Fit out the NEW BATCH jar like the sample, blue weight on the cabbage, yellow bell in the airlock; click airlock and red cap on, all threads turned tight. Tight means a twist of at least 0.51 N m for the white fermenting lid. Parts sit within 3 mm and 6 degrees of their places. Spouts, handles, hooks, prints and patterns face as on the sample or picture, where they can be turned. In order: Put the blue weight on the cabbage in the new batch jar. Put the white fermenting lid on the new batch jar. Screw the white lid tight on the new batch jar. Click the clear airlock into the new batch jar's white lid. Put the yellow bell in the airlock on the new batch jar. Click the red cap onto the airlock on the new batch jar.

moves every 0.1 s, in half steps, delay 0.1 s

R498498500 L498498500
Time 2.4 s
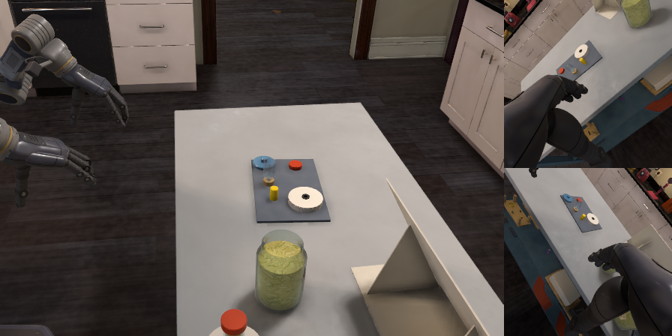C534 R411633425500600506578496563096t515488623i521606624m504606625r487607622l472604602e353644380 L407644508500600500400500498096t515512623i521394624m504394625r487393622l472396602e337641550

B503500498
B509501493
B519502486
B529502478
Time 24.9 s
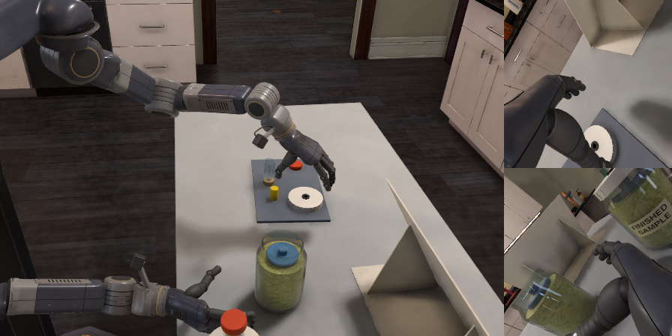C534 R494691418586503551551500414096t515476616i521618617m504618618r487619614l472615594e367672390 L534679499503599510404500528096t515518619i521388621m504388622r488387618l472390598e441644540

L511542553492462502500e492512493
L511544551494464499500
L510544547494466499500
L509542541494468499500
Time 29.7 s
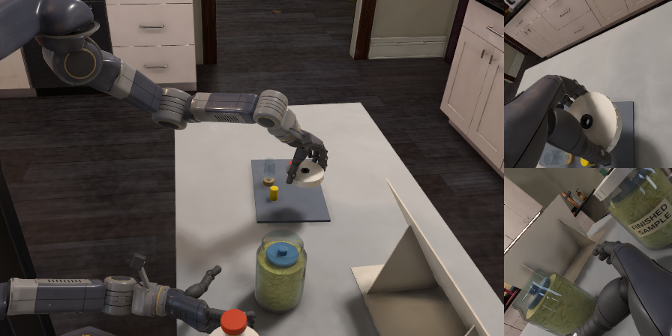C534 R494691418586503551551500414096t515476616i521618617m504618618r487619614l472615594e367672390 L536675504500600500420500441090t515508624i521403626m504402625r487407622l473407608e450645529

L475452409500462500500
L474460407500460502500t498454500r501507500e556468425
L477466409500462502500e551464424
L479476421500470500500e548450449
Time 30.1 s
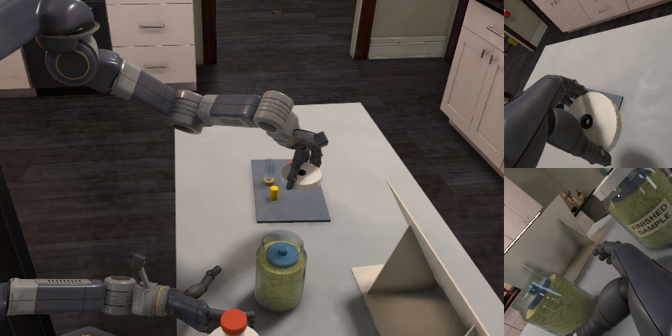C534 R494691418586503551551500414096t515476616i521618617m504618618r487619614l472615594e367672390 L531665485500600500440500420090t515508624i521403626m504402625r487407622l473407608e462640515

L482484436500478500500e550416487
L486488452500480500500e548400496
L483490450500476500500e542404475
L478492427498470502500e536410439
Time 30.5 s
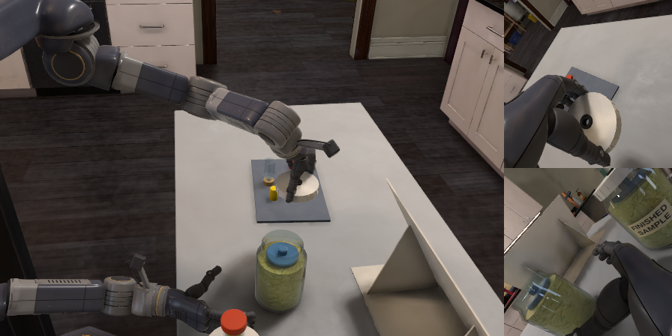C534 R494691418586503551551500414096t515476616i521618617m504618618r487619614l472615594e367672390 L528661470500600501457501410090t514508624i521404626m504402625r487407622l473407608e472624508

L477492409498464500500e528416410
L475498401500462500500e513440389
L473508403500462500500e496462386
L475518413498464500500e486486384
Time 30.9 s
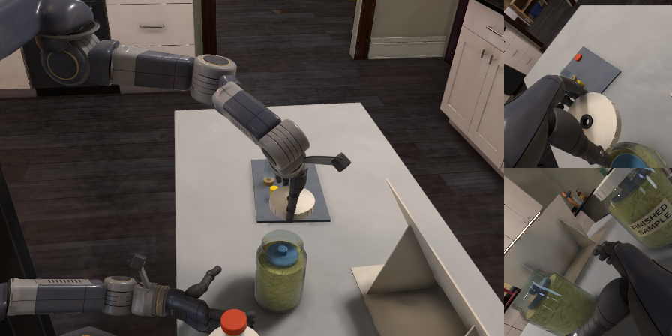C534 R494691418586503551551500414096t515476616i521618617m504618618r487619614l472615594e367672390 L523660452500600501482501402090t514508624i521404626m504402625r487407622l473407608e478608491

L479524429498468500500t501454501e476502397
L484526454500478500500
L491520477500488498500
hold
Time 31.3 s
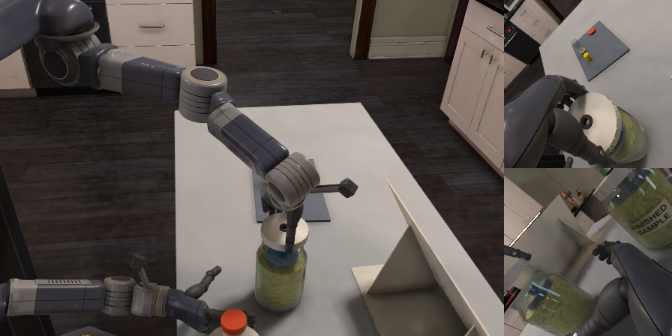C534 R494691418586503551551500414096t515476616i521618617m504618618r487619614l472615594e367672390 L519665436500600500505500400090t514508624i521404626m504403625r487407622l473407608e474606470

L498500502500498500500
hold
hold
R503500505 L497502503t501456501i499525500m501517499
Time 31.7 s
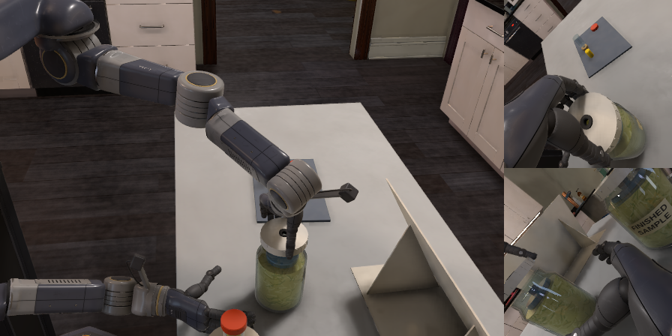C534 R494691418586503551551500414096t515476616i521618617m504618618r487619614l472615594e367672390 L519666435500600500508500400090t514508624i521404626m504403625r487407622l473407608e473607467

R511500512 L495506503t501460502i499523501m501516499r501506500
R525498521 L495512505498500500500t501463503i499522501m501515499
R537498529 L497516505t500465503i499521501r501505500
R542496536 L497518503t500466503i499520501m501514499
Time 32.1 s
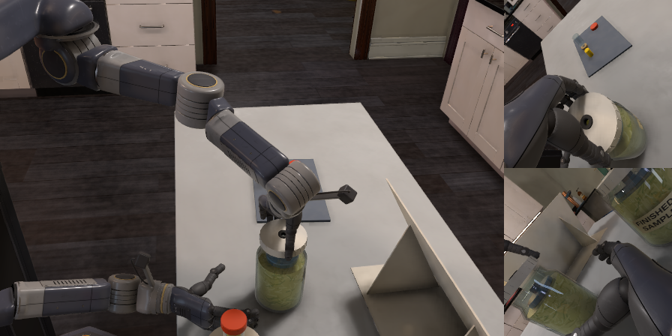C534 R496692420586503551551500414096t515476616i521618617m504618618r487619614l472615594e374671384 L519668436500600500507500400090t515509624i521404626m504403625r488407622l473407608e473608469

R542496534 L496518501t500467503
R533494530 L496512501t500468503i498519501
R523496524 L496506501
R513498512 L496504501t500469504m500513500
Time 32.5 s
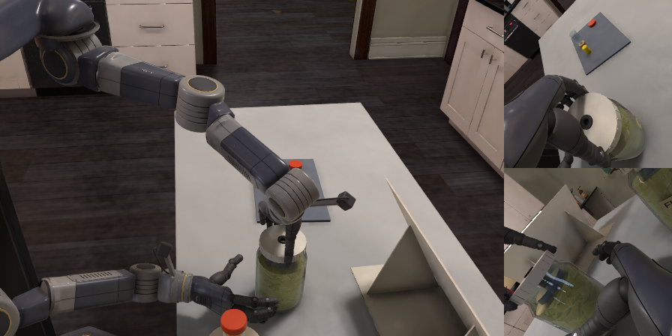C534 R506691428586503551551500414096t515476616i521618617m504618618r487619614l472615594e390668382 L519672436500600500508500400091t514509624i521404626m504403625r488407622l473407608e473610469

Li499518501
hold
Lm501512500
hold
hold
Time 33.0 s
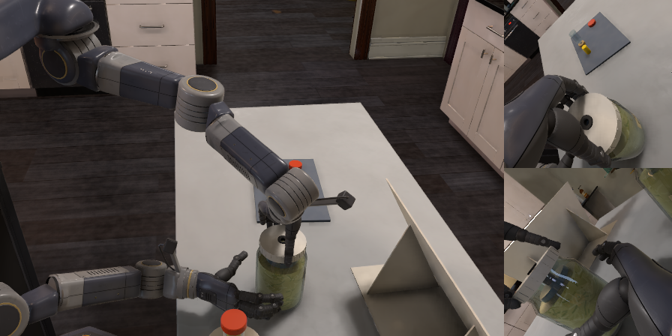C534 R507691429586503551551500414096t515476616i521618617m504618618r487619614l472615594e393667383 L519672436500600499507499400091t514510624i521405626m504403625r488408621l473407608e473610469

R498500502 Lt501469504i499517501
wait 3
Lt502458503i499524501m500515500r500506500
L496506501502504500500t502455502i499525500m500516499
L498506500502522500500t502454502i499526500
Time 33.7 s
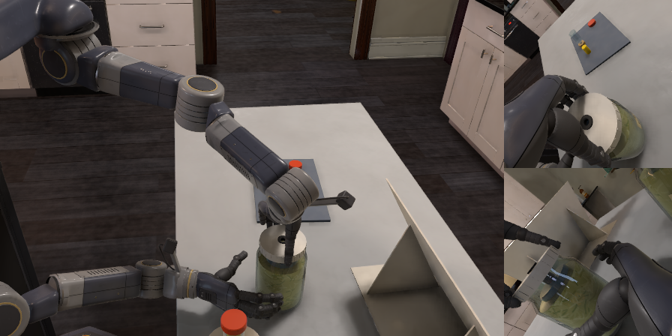C534 R507691429586503551551500414096t515476616i521618617m504618618r487619614l472615594e393667383 L519672436500600499507499400091t515510624i521405626m504404626r488408621l473407608e473610469

L498506498500542500500m501516499r501507500
L500506498500564500500e517496550
L500506498502580502500
L499506496502586500500
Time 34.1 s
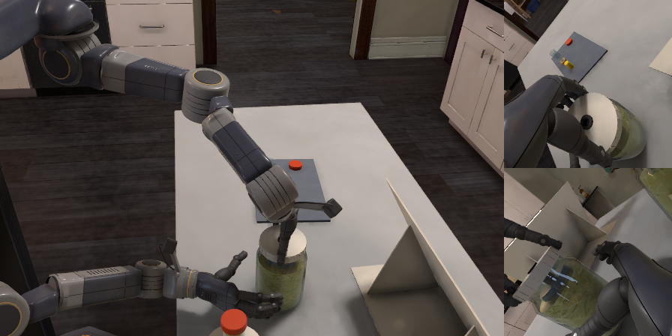C534 R507691429586503551551500414096t515476616i521618617m504618618r487619614l472615594e393667383 L519672436500600499471499404090t516509624i521405626m503404625r487408621l473407608e476610476

L499508496502586500500e512486567
L497508497502586500500t499455501
L497508497502586500500
L495508497502586500500e500488576
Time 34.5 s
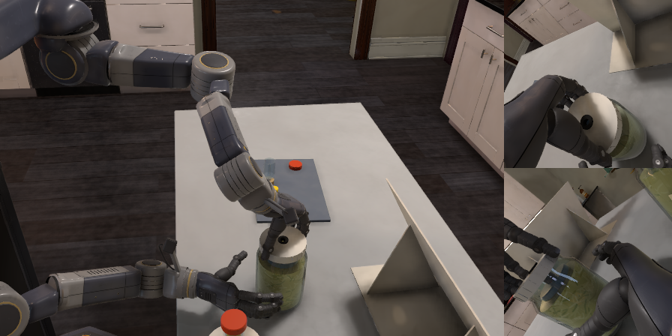C534 R507691429586503551551500414096t515476616i521618617m504618618r487619614l472615594e393667383 L519672435500600499420500440090t516509624i521405626m503404625r487408621l473407608e478607491

L495508497500586500500e496486577
L495508497500586500500e491488575
L494508499502588500500e487490574
L494508499502588500500e484492569
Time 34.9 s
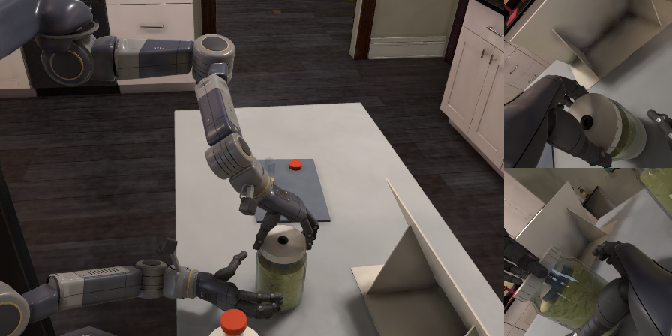C534 R507691429586503551551500414096t515476616i521618617m504618618r487619614l472615594e393667383 L519672434500600500400500499090t515510624i521405626m503404625r487409621l473407608e478603508

L494510499500586500500e484492559
Re505498495 L492510502500580500500t498455501r501506501e484490550
L492510502500574500500e489484533
L494510501500570500500e492486522
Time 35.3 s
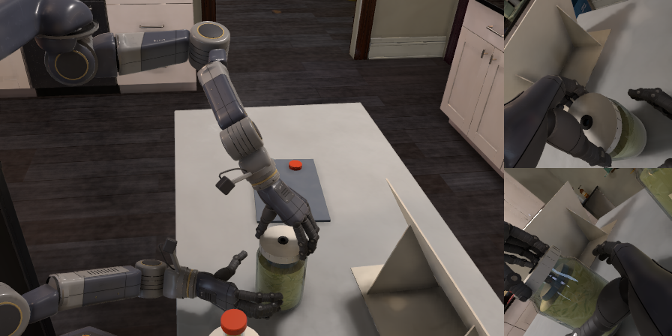C534 R507691429586503551551500414096t515476616i521618617m504618618r487619614l472615594e393667383 L518672434500600500418500557090t515509624i521405626m504404625r487408622l473407608e474600521

L495510503500566500500
L495510503500562500500
L495510503500564500500
L495510503500568500500
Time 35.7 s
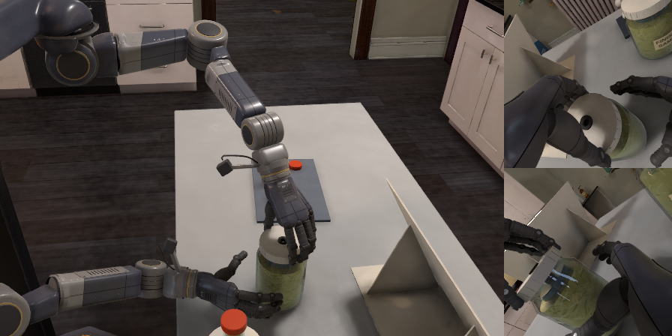C534 R507691429586503551551500414096t515476616i521618617m504618618r487619614l472615594e394667383 L517672434500600500453500588090t515510624i521405626m504404625r488408622l473407608e473601525

L495510505500572500500
L495510505500578502500
L497510505500584502500
L497510505500586500500
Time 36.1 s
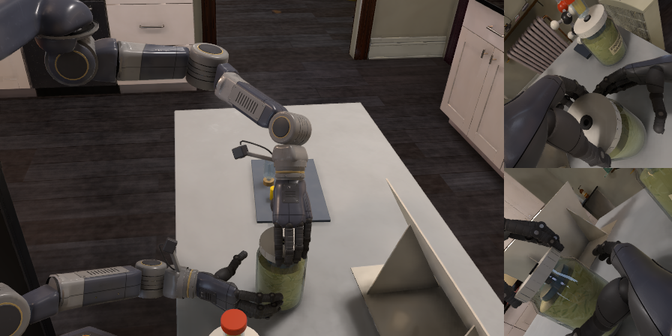C534 R507691429586503551551500414096t515476616i521618617m504618618r487619614l472615594e393667383 L517672434500600500506500600090t515509624i521405626m504404625r488408622l473407608e473612521

L497510505500582500500e521500414
L497510505500570500500e519488416
L497510503500550502500
L497510503500526502500
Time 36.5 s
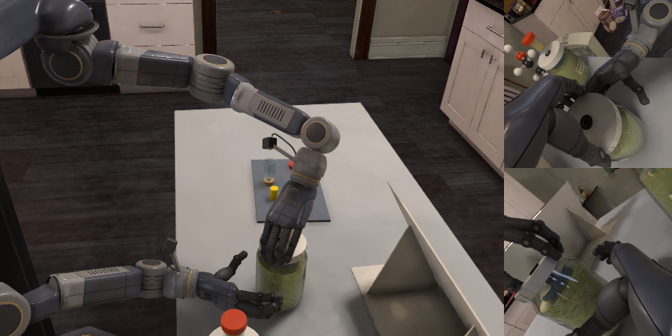C534 R507691429586503551551500414096t515476616i521618617m504618618r487619614l472615594e394667383 L516672435500600499557500582090t515510624i521405626m504404625r488408622l473407608e477613505

hold
hold
L498502500t499462503i499522501m501514500r501505500
L498498500t500484503i499509501m500506500r500502500
L498498500500500500500t500501500i500499500m500499500r500499500
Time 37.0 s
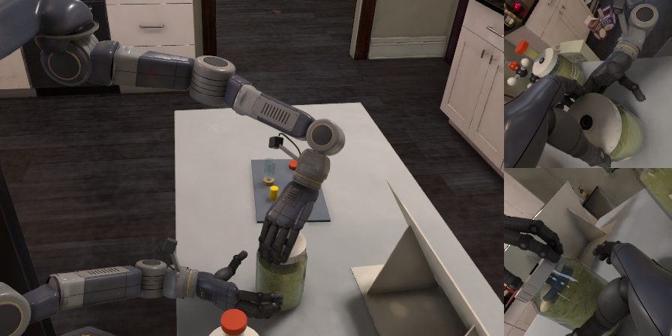C534 R507691429586503551551500414096t515476616i521618617m504618618r487619614l472615594e394667383 L516672435500600500563500578090t515510624i521405626m504404625r488408622l473407608e477612501

Lt500502499i500498500m500498500r500498500l500498499
Lt499503498i500497500m500497500r500497500l500497499
L496498501500496500500t500503497i500497500m500497500r500496500l500496498
L496498499500478500500t500509495i500485494m500484495r500486498l500489494
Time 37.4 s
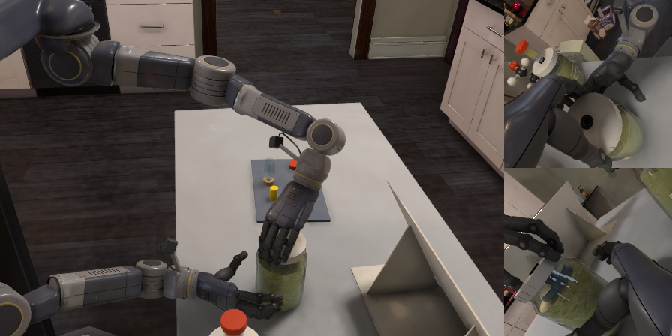C534 R508691429586503551551500414096t515476616i521618617m504618618r487619614l472615594e393667383 L516672435500600500563500578096t515512623i521402626m504401625r488406622l472406607e477612501

L498498498500454500500t498510495r500481496l501488493
L498498498500430500500t500506498m500489496r500484495l499483490e485506575
L497498497500416500500t501500500r500492497
L497500497500412500500l499494496
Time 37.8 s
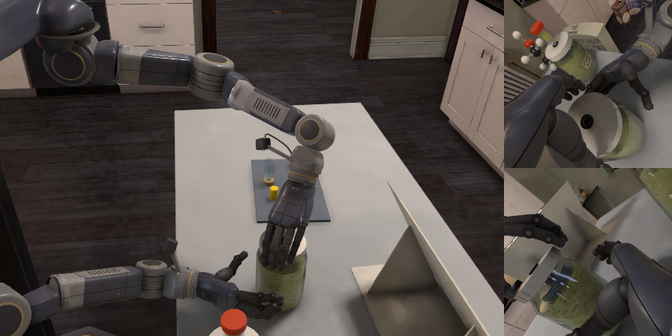C534 R508691429586503551551500414096t515476616i521618617m504618618r487619614l472615594e393667383 L517672435500600500535500594096t514522618i521388620m504386621r487388618l473394601e475613512

L499500496500412498500l499498498e485468556
L501498496500422498500e497442533
L499498496498432500500t500501500
L499498496498436500500l499497498e506436499
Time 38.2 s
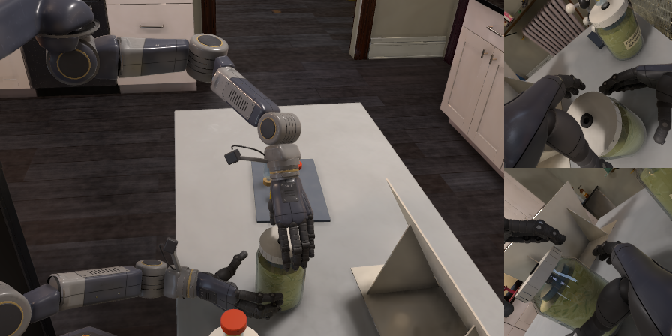C534 R508691429586503551551500414096t515476616i521618617m504618618r487619614l472615594e394667383 L517672435501600501473499596096t515520619i521387620m504386621r487385617l472390598e472606525

L499498496498440500500e511424477
L499498496500444500500
L500498498500444500500l500500499
L500500498500436500500l500501500e511486465
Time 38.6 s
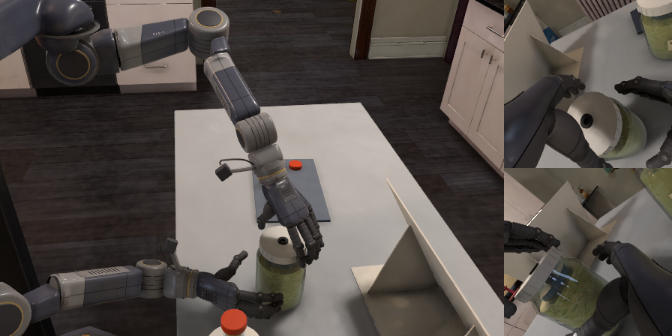C534 R508691429586503551551500414096t515476616i521618617m504618618r487619614l472615594e394667383 L517672434500600501434500575096t515520619i521387620m504386621r487385617l471388597e474592522

L502498500498426500500
L502498500498418500500e515508448
L502498500500412500500
L502498500502410498500
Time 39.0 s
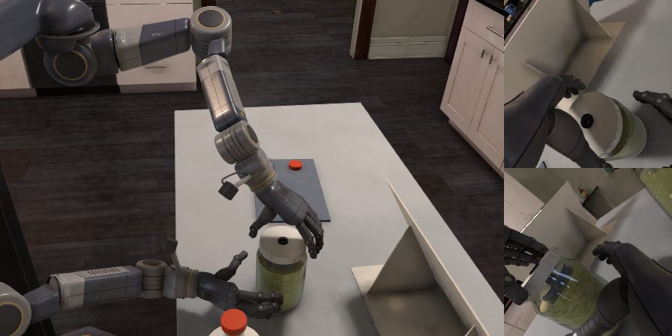C534 R508691429586503551551500414096t515476616i521618617m504618618r487619614l472615594e393667383 L518672434499600500405499531096t515521619i521387620m504386621r487385617l471389597e476591514

L502500500500408500500e513522417
L500500502500406500500
L499500504500408500500e503524418
L497500505500408502500
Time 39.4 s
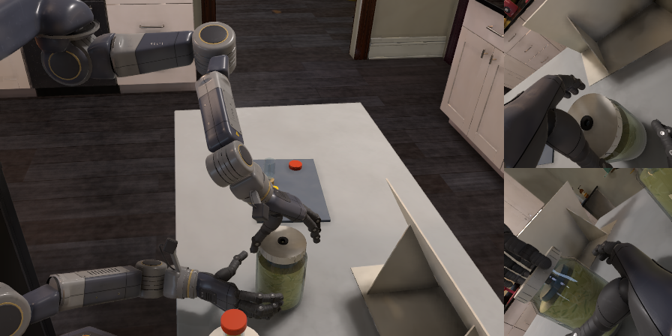C534 R508691429586503551551500414096t515476616i521618617m504618618r487619614l472615594e393667383 L519672435500600500407500463096t515521619i521387620m504386621r487385617l471389597e479595498

L497500503500408502500e493526418
L497500503500408500500
L497498503500408500500
L495500505500414500500t500494503i500504503m500505503r500506503l500506505
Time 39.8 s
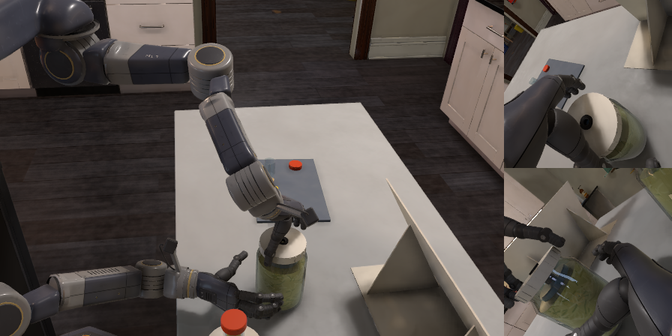C534 R508691429586503551551500414096t515476616i521618617m504618618r487619614l472615594e394667383 L519672435500600499453499412096t515521619i521387620m504386621r487385617l471389597e478600481

L497500505502430500500
L497500505502450500500t500494503i500506503m500505503r500505503
L497498503500476500500t500496502i500508503m500505502r500504502l501505503
L497498503m500505502r500504501
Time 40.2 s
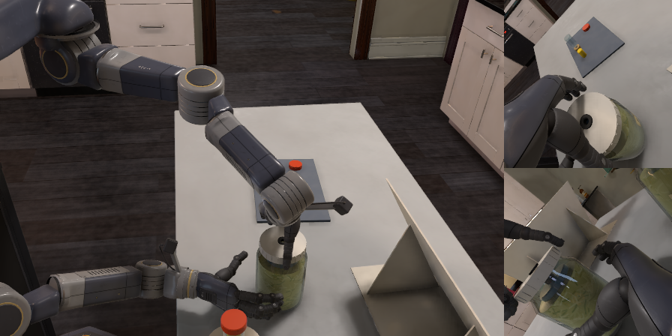C534 R508691429586503551551500414096t515476616i521618617m504618618r487619614l472615594e394667383 L519673436500600500504500400096t515515621i521391623m504390624r487391620l471394601e474606468

Lt500497501m500505501r500505501
L498498502500500500500t500497501m500504500r500505500
Lt500497501i500508501m500505500r500506500
Lt500502499m500505500r500505500
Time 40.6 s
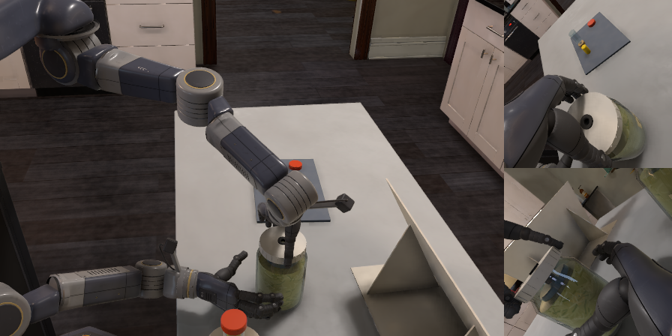C534 R508691429586503551551500414096t515476616i521618617m504618618r487619614l472615594e393667383 L519673436500600500507500400096t515512623i521397625m504396625r488396621l472397603e473606468

Lm500506500r500506500l500498499
L498500502i500499500m500505500r500506500l500496498
L498504500i500499500m500505500r500506500
L498506498500508500500t500498501i500503501m500501501r500504500l500499500
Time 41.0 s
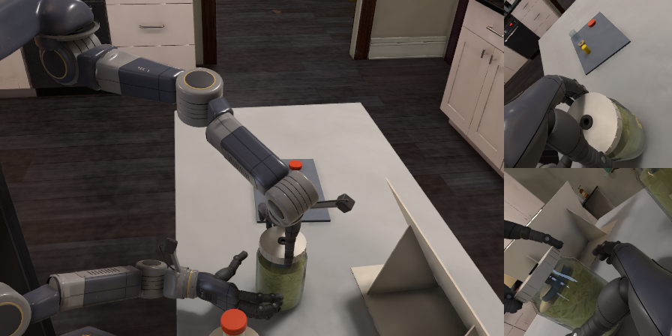C534 R508691429586503551551500414096t515476616i521618617m504618618r487619614l472615594e393667383 L519673436499600500507500400096t515513622i521403625m504403625r488404621l472395602e473606468

L498504498500530500500t500479504i499513501m500506500l500502501e508490521
L500502498500552498500t501461503i499522501m500511500
L500502498498572498500t501453500i499526500m501515499r500501500
L500502498498584500500t501456500i500527501r500508500e520476563
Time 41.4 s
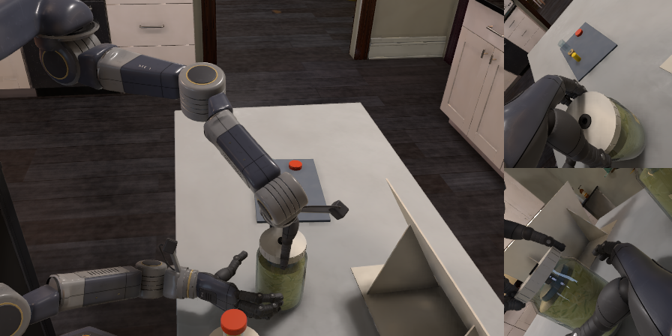C534 R507691429586503551551500414096t515476616i521618617m504618618r487619614l472615594e393667383 L519674436500600500486500401091t516509623i521404625m503403625r487407621l472396602e475604472

L500502498500588500500t500452501i500532498m501521499l500499500
L500502498500588500500r501509501
L500502498498590500500m501521498e510476574
L497504497498590500500t500449500i499530498m501519498l500501501
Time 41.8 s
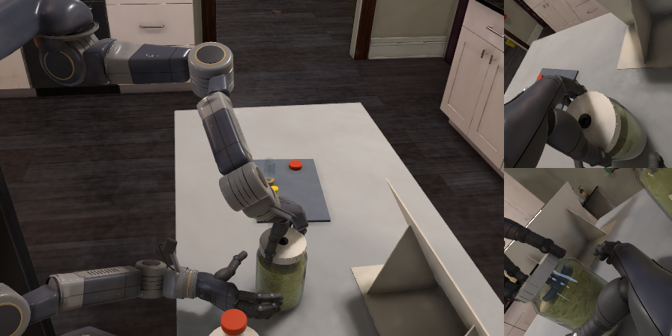C534 R507691429586503551551500414096t515476616i521618617m504618618r487619614l472615594e393667383 L519674435500600500429500429090t516510624i521405625m503404625r487409621l472395602e479599487

L495504497500588500500e499478572
L495504497500588500500
L495504497500590500500r501506500l500502501e490482576
L493504497500590500500l500502501
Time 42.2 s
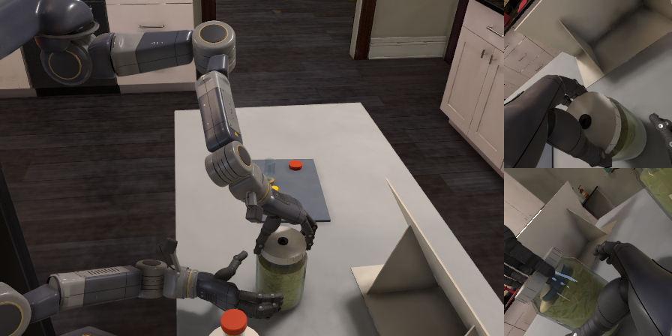C534 R508691429586503551551500414096t515476616i521618617m504618618r487619614l472615594e394666383 L519674434500600500401500488090t516510624i521405625m503404625r487409622l472397603e478594504

L494504499500590500500t499449500l500503502e485486563
L494506499498584500500l500503502
L494506499498570500500e490482529
L494506501500558500500
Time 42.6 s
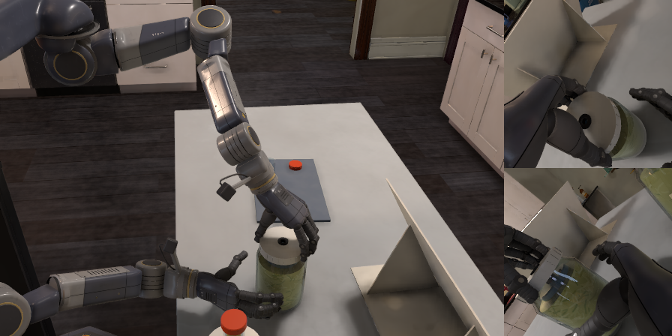C534 R508691429586503551551500414096t515476616i521618617m504618618r487619614l472615594e393667383 L518674434500600500414500551090t516510624i521405625m503404625r487409622l472401605e475590517

L496506501500552502500t500450501l500503501
L496506501500552502500
L496506501500552500500l500503501
L496506501500552500500l499504501e489592527
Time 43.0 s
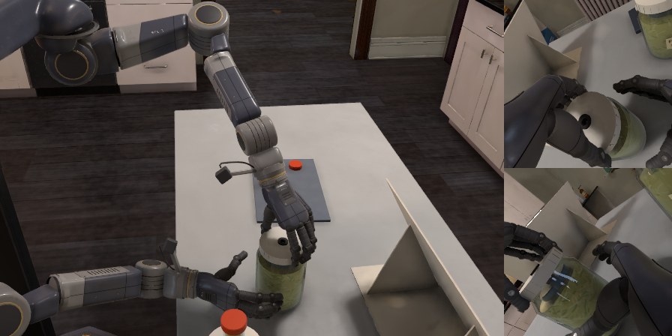C534 R507691429586503551551500414096t515476616i521618617m504618618r487619614l472615594e394667383 L517674434500600501442500582091t515510624i521405625m503404625r487408622l473408608e474591521

L497506503500558502500e488616511
L497506503498570502500e489620486
L495506503498580502500
L495508505500586502500
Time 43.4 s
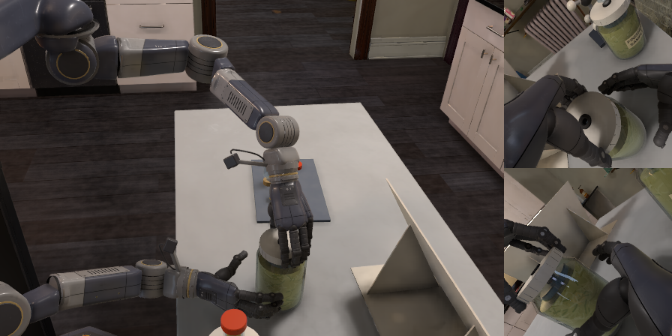C534 R507691429586503551551500414096t515476616i521618617m504618618r487619614l472615594e394667383 L517674434501600500483500599091t516510624i521405625m503404625r488409622l473415610e472612523

L495508503500584502500
L495506503500572502500t499450501m501519499
L497506503500552502500
L497506503500526502500
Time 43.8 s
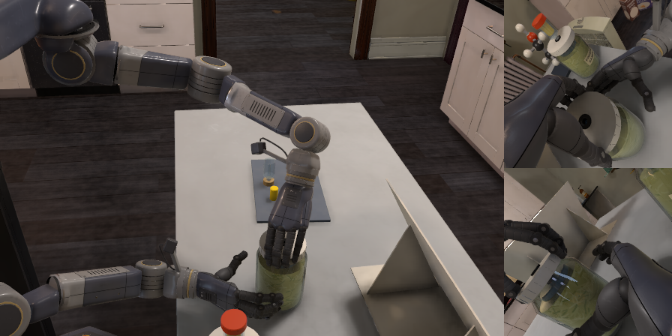C534 R508691429586503551551500414096t515476616i521618617m504618618r487619614l472615594e394667383 L517674435501600500541500591091t516510624i521405625m503404625r487409622l473415610e475616510

hold
L494506501500502502500
hold
R503498503 L496502501500498502500t498451501
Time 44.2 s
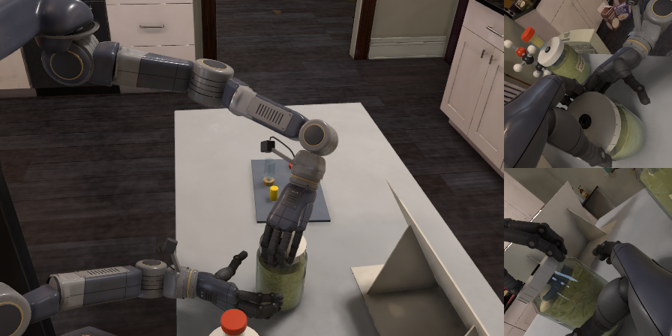C534 R507691429586503551551500414096t515476616i521618617m504618618r487619614l472615594e394667383 L517674435501600500551500586091t516510624i521405625m503404625r487409622l473415610e476616506

R514496509 L496494501500486502500
R524494517 L496484501500476502500e498492527
R529494522 L496474501500472502500
R527494521t500503502i500494503m500496503r500495503l500495504 L496468501498464500500
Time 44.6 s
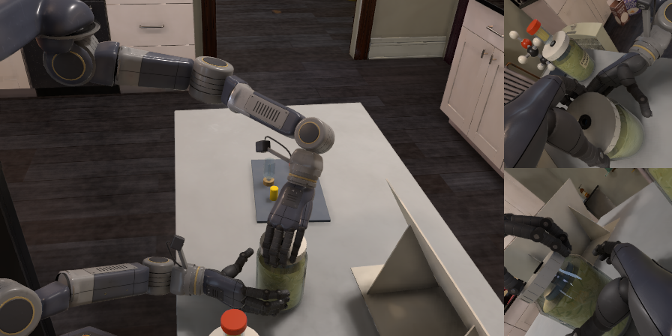C534 R512691432586503551551500414096t515476616i521618617m504618618r487619614l472615594e398666384 L516674435500600501541499591090t513510624i522405625m504404625r488408622l473415610e475615509

R520492518t500504503 L496472499498446498500
R511492512i500495503m500496503r500495503l500495504 L496470499500430498500t502452501i498531498e484486559
R503494505t500503502i500497502m500495503r500496503l500495503 L495474497500426498500e486480550
Ri500498502m500495503r500496503l500495503 L495480497498440498500t503448500i499529498r500506500e491476535
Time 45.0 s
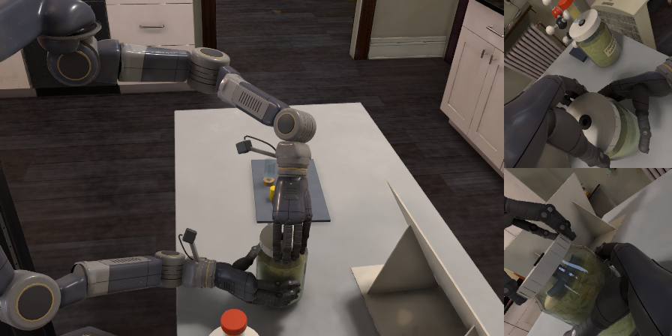C534 R517690436586503551551500414096t515480619i521612620m504614621r487613617l472610598e404663387 L517670436500600501498499600091t513510624i522405625m504404625r488408622l473415610e472614521

Rt500502501i500497502m500495503r500496503l500495503 L493488495498468500500e497484515
Rt500502501i500496503m500495503r500495502l500496503 Le502492500
Rt500504503i500495503m500495502r500494502
Rt500504503i500499500m500495501r500494501
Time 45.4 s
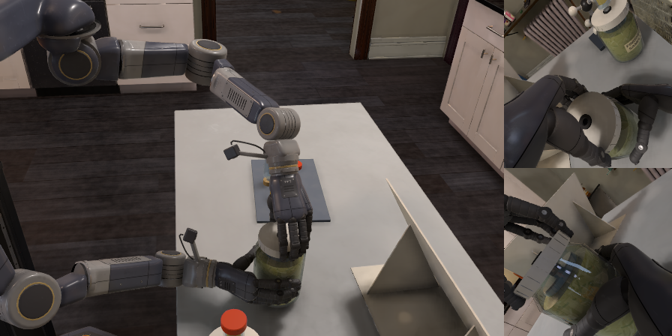C534 R517690435586503551551500414096t515482620i521610622m504608625r487608621l472604602e405663388 L516670435499600500478500597090t515509624i522405625m504404626r487408622l473415610e471611526

R494498501t500500499m500495500r500495500 Lt500449500i498530499
Rt500502500m500495500r500495500l500499501
Rt500515506i500492503m500499500r500499500l500497502
Rt500532511i500487505m500498501r500498501
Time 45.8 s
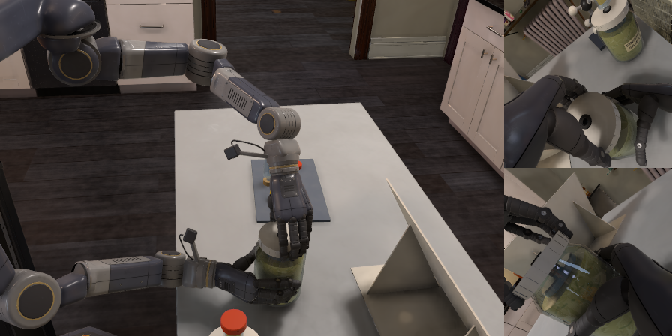C534 R517690435586503551551500414096t515473615i521612622m504604625r487603621l472603603e405662388 L516670436499600500478499598090t515509624i521405625m504404626r487408622l473415610e471611526

Rt501543511i500481506m500495501r500497501l500499500 Lt499449500r501506500
Rt500544508i499478506m500491501r500495501l500498501
Rt499537506i499478506m500489501r500493501l501500500
Rm500488501l500501499
Rr501492502l500499500
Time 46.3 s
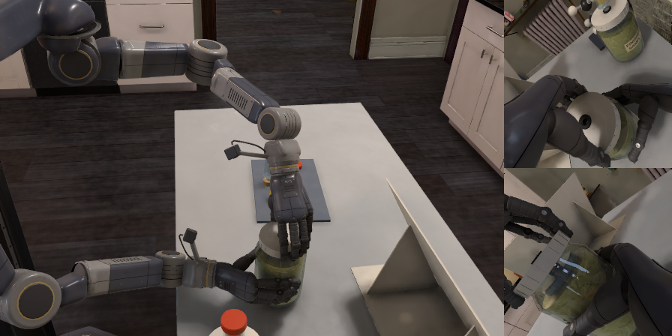C534 R517690436586503551551500414096t516486622i521609623m504605625r487605621l472602603e405662388 L516670435499600500478499598090t514509624i521405625m504403626r487408622l473415610e471611526

Rt499535505l500496502 L496488499498506498500t498449500
R496496501l500495503 L496488499498520498500
R496494501 L496488499500534498500e508510478
R496492501t498536505i500480505r500494501 L496488499500548498500e513510465
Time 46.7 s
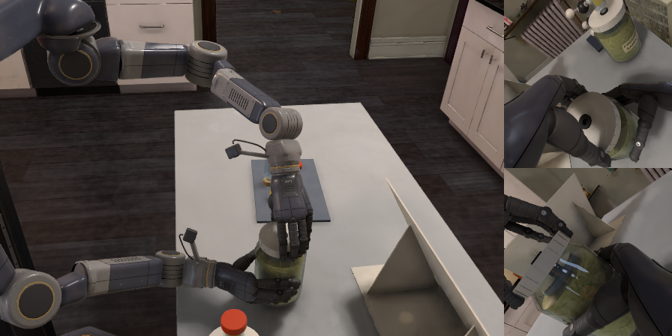C534 R517690435586504550550499414096t516485622i521609623m504604626r488604622l472602603e405662388 L516670436500600500484500599090t515509624i521405625m503404626r487408622l473414610e471612525

R494492501 L494488501498558500500t495449500i500531499e517510454
R494492501 L492488502498564500500e519504445
R496490501 L492490502500560500500t491449499m502519498r502506500e518498441
L492490500500552500500t489449499e517494443
